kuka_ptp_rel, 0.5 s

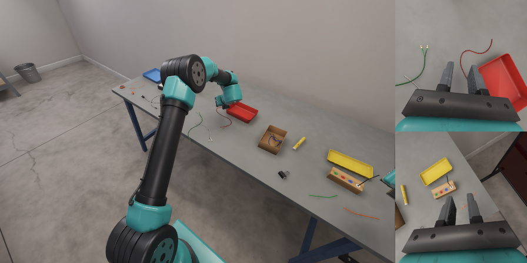R joints -3 22 112 89 -33 94, 602 -286 1020, 65 -28 -71, -39 -92 1, 26. L joints 12 47 73 104 -43 88, 761 455 903, 40 55 -74, 79 -61 -2, 32. Camera 33 50 1503, 55 44 -72, 62 -78 0

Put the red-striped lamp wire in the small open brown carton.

R: PTP_REL {A1 1.44, A2 -1.30, A3 0.48, A4 0.35, A5 0.32, A6 -0.68}
L: PTP_REL {A1 -0.52, A2 2.59, A3 -4.39, A4 0.34, A5 -2.30, A6 0.95}
